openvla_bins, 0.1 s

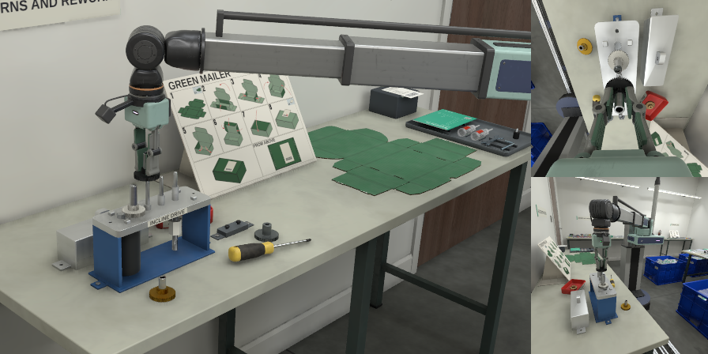R -227 -24 1579, -5 92 38, -73 -29 62, 19. Camera 1581, 5 -93 -38

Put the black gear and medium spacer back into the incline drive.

128 129 128 128 128 128 44
